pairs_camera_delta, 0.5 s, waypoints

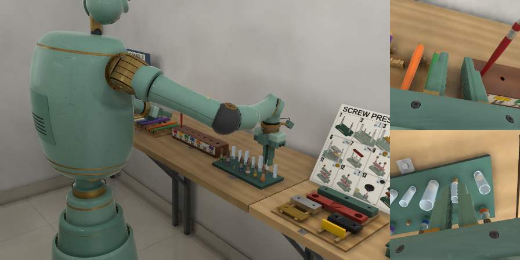R 266 116 1457, 0 94 33, 62 26 -74, 9. L -127 -73 1848, 72 16 67, 62 26 -74, 20. Base. Camera 647, 1 -94 -33

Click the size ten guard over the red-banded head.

R: position x=-38 y=-85 z=+23 rotation rx=+0.0 ry=+0.0 rz=+0.2 grip=-9 | L: position x=+0 y=+0 z=+0 grip=+1 | base forward=+0 left=+0 turn_left=+0.0
